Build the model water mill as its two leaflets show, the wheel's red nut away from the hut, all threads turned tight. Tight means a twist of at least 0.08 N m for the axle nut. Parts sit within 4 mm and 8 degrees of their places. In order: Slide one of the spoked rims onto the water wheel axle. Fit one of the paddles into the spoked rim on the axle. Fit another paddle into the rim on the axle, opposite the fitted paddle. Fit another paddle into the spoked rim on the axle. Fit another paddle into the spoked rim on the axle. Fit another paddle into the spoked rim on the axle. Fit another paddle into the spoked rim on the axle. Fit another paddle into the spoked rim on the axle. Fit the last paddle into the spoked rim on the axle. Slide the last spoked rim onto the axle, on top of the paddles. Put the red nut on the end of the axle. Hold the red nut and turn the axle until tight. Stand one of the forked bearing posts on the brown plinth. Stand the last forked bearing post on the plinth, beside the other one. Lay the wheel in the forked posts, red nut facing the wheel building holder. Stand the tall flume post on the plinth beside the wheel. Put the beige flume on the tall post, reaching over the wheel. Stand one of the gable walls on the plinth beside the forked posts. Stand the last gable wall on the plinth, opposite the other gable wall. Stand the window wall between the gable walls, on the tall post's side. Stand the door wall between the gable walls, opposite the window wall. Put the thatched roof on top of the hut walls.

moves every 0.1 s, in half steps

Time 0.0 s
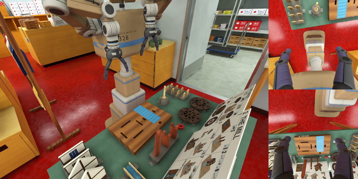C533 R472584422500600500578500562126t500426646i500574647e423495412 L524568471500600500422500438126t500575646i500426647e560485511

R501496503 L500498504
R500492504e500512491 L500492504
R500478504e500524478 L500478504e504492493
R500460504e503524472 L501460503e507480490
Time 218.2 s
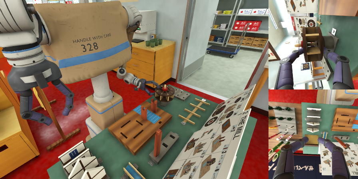C533 R448559314500600500570500572026t500478646i500521646e395477310 L535627440583515446488599508045t500531646i500469646e480576512

L499460502
L499458502
L499454502499500497500
L504442497500502496500
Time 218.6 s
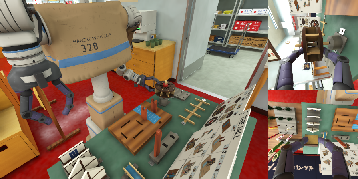C533 R448559314500600500570500572026t500478646i500521646e395477310 L535619440583514446488599508045t500531646i500469646e481572517

L510426489504504493500
L527420471515512488500
L540426453526520480500
L544444442536526474500e578504507
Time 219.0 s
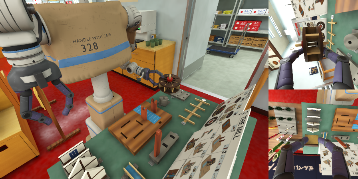C533 R448559314500600500570500572026t500478646i500521646e395477310 L541604432578515440499597523045t500531646i500469646e490569522

L541464443544528471500
L537476447550530470500
L530482452550530470500
L523486456549530467500
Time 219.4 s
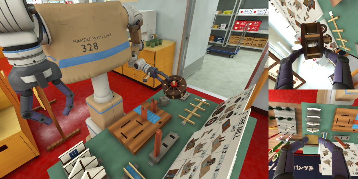C533 R448559314500600500570500572026t500478646i500521646e395477310 L548600420569522431527581552045t500531646i500469646e504570521

L521488461549530467500
L517490464549532467500
L513490466548532469500
L511490470546532468500
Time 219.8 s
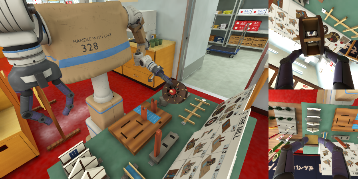C533 R448559314500600500570500572026t500478646i500521646e395477310 L551599412559532426557549566045t500531646i500469646e516570519

L509490471545534467500
L508490472545536465500
L505490473545538467500
L504490475542538468500
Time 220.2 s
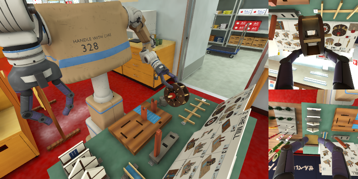C533 R448559314500600500570500572026t500478646i500521646e395477310 L553598406548543424581511558045t500531646i500469646e527567516

L501490476540540467500
L499488477540542467500
L495488479537542468500
L495488479537544465500
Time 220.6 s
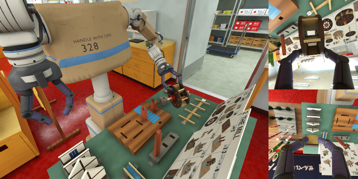C533 R448559314500600500570500572026t500478646i500521646e395477310 L553596401538554425592475529045t500531646i500469646e540561512

L494490481536546467500
L491490482535546469500
L490490485535548469500
L490490485535550469500
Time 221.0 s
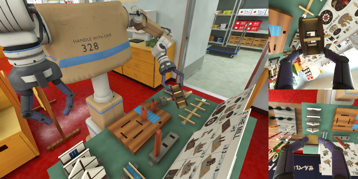C533 R448559314500600500570500572026t500478646i500521646e395477310 L551594397529564428586450490045t500531646i500469646e553552503

L490490488534550470500
L489490487531552471500
L488490489530552473500
L483488489529552475500
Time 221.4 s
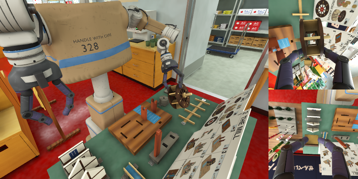C533 R448559314500600500570500572026t500478646i500521646e395477310 L549593394518573434562439450045t500531646i500469646e562546490

L483486489527554474500
L479486489526556476500e525462436
L479484489526556477500e525444439
L478482491524558476500e524434442
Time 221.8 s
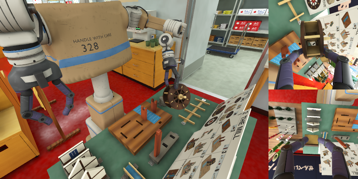C533 R448559314500600500570500572026t500478646i500521646e395477310 L545591392508582444524444421045t500531646i500469646e567538477

L475482491523560478500e519432447
L471482494522560480500e514432448
L471480496519560481500e509426453
L468480497518558482500e504428450
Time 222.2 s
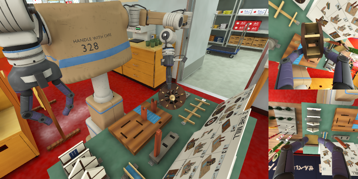C533 R448559314500600500570500572026t500478646i500521646e395477310 L540588391499589455479456413045t500531646i500469646e570524467

L465478497519560485500e499434450
L461478502519558490500e490446447
L453476503521558491500e486440441
L442478508522554493500e480440435
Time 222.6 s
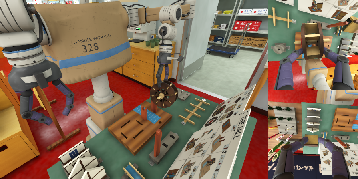C533 R448559314500600500570500572026t500478646i500521646e395478310 L531584391491595471441471425045t500531646i500469646e568511456

L433476512525546495500e469436425
L433488516524526497500e464448427
L439498517524508497500e460454429
L461512513516498499500e472482451
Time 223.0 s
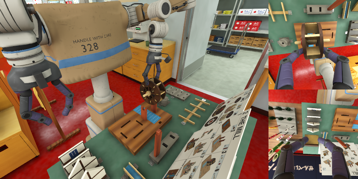C533 R447559314500600500570500572026t500478646i500521646e395477310 L518583395490599489429485431045t500531646i500469646e561499441

L485520508507498499500e490502477
L497518505
hold
hold
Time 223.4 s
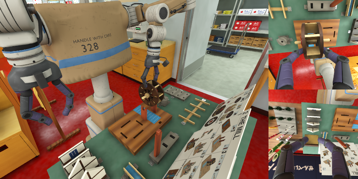C533 R448559314500600500570500572026t500478646i500521646e395477310 L517586395490599490429486431045t500531646i500469646e559500437

hold
L499498502
hold
hold
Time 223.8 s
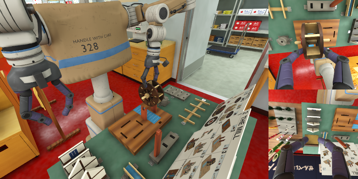C533 R448559314500600500570500572026t500478646i500521646e395477310 L517587395490599490429486431045t500531646i500469646e559500437

hold
hold
hold
L491498509504500497500
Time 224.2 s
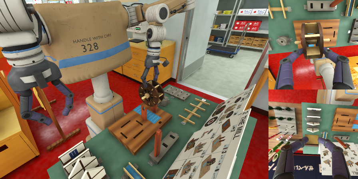C533 R448559314500600500570500572026t500478646i500521646e395477310 L517587395490599490429486431045t500531646i500469646e559500437

L486500513505502494500
L486504513506502492500
L492508511505500494500
L496508507
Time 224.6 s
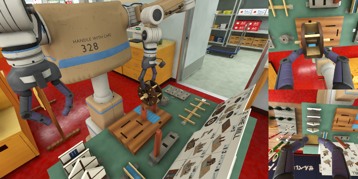C533 R447559314500600500570500572026t500478646i500521646e395477310 L515588397495600495428493431045t500531646i500469646e557499433

L498506504
L498504504
L498504504
L498506504
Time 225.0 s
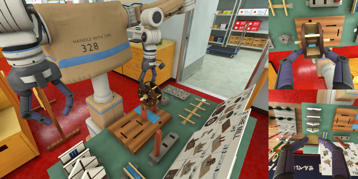C533 R448559314500600500570500572026t500478646i500521646e395477310 L515590397495600495428493431045t500531646i500469646e556500432

L501508503
L501522503
L500536504
L498542504
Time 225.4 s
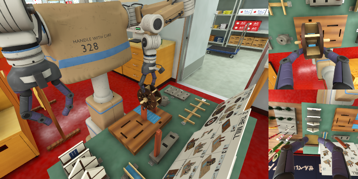C533 R448559314500600500570500572026t500478646i500521646e395477310 L515596397494600495428493431045t500531646i500469646e557505431

L499538502
L501530503
L500520504
L500512504
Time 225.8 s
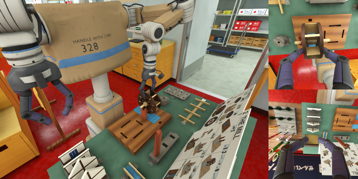C533 R448559314500600500570500572026t500478646i500521646e395477310 L515603397495600495428493431045t500531646i500469646e557510430

L498506504
L499502502
hold
hold
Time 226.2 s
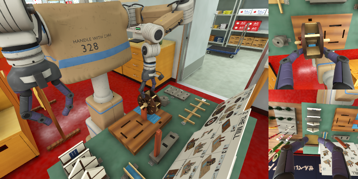C533 R448559314500600500570500572026t500478646i500521646e395477310 L515604397495600495428493431045t500531646i500469646e557511429

hold
hold
hold
L500498504
